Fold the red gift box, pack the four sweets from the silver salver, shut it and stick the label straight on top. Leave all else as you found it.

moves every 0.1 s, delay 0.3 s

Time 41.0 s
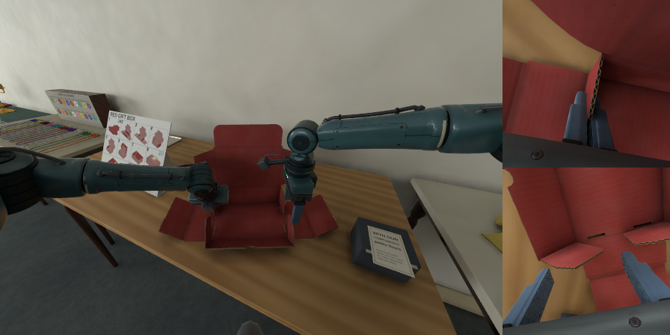C532 R531591339500600500499500600080e594518301 L472610364499587549600500501002e408538304

R500503505
R500502509
R500502514
R500502518
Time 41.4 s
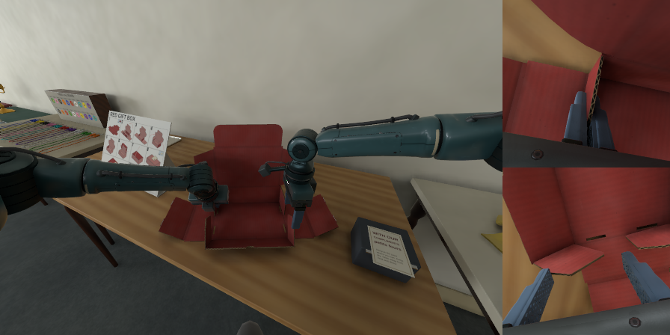C532 R532595340500600500497500600080e594520302 L472609364499587549600500501002e408538304

R500504520
R499506519501500500495
R499508518e490503505
R500509515501500500492
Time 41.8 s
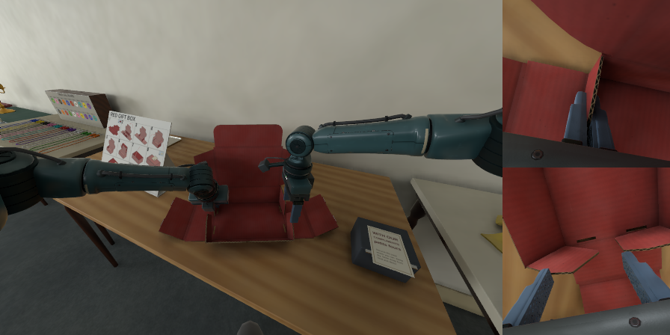C532 R532594346500600499497501600080e591522304 L472610364499587549600500501002e408538304

R500511511
R500511508501500499492
R500513505
R499512503501500500492
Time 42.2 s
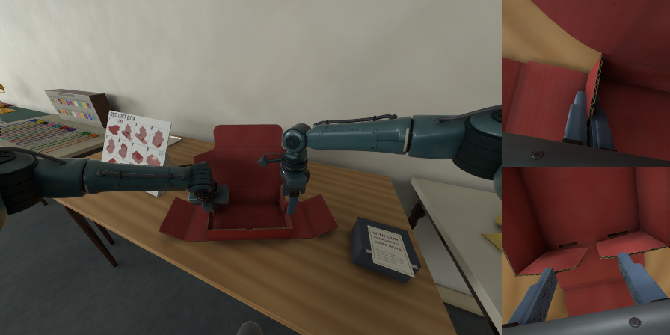C532 R531596353499600499497501600067e587524306 L472610364499587549600500501002e409538304

R498512500501500500491 L501500501
R498512496499500500491 L501501500500500499500
R499512494
R500512493
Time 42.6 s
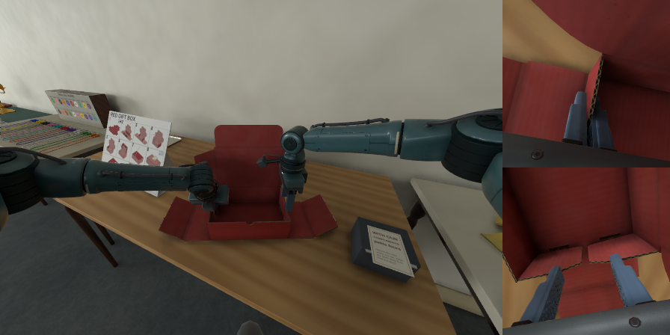C532 R531598355500600501497499600049e586525307 L472609364499586550600501501002e409538305

R500512493498499499500
R500511494
hold
hold
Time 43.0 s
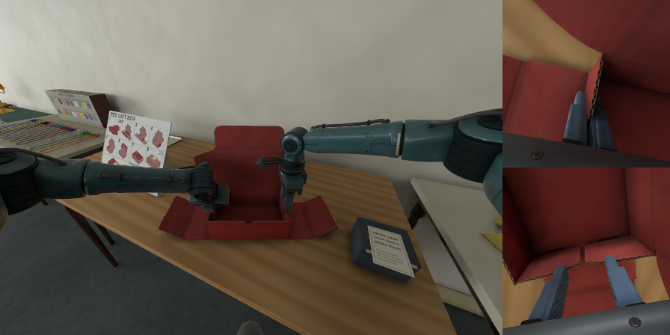C532 R531599355499600502498498600042e587525307 L472610364499586552600501501003e409538304

L500500500498500499523
hold
hold
hold
hold
